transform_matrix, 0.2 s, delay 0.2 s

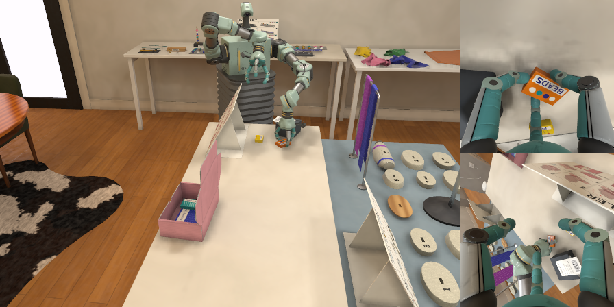R 483 -102 349, 62 -30 -72, -65 31 -69, 80, tips 0 -48 147, 41 24 146, -41 24 147. L 601 33 16, 0 0 -100, 98 -22 0, 45, tips 0 32 146, 20 -11 144, -29 -21 146. Base. Camera 2232 -765 942, -84 25 -48, 29 96 -2
right matrix: -0.437 -0.647 0.625 0.483 -0.899 0.315 -0.304 -0.102 0.000 -0.695 -0.719 0.349; gripper: 0.080; thumb: 0.000 -0.048 0.147; index: 0.041 0.024 0.146; middle: -0.041 0.024 0.147
left matrix: 0.221 0.975 -0.005 0.601 0.975 -0.221 0.000 0.033 -0.001 -0.005 -1.000 0.016; gripper: 0.045; thumb: 0.000 0.032 0.146; index: 0.020 -0.011 0.144; middle: -0.029 -0.021 0.146
base: 0.000 0.000 0.000

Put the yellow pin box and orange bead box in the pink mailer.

right matrix: -0.437 -0.647 0.624 0.483 -0.899 0.313 -0.305 -0.101 0.002 -0.695 -0.719 0.349; thumb: 0.000 -0.049 0.147; index: 0.042 0.024 0.146; middle: -0.042 0.024 0.147
left matrix: 0.221 0.975 -0.004 0.601 0.975 -0.221 0.000 0.033 -0.001 -0.004 -1.000 0.069; gripper: 0.030; thumb: 0.000 0.021 0.143; index: 0.016 -0.010 0.143; middle: -0.019 -0.007 0.142
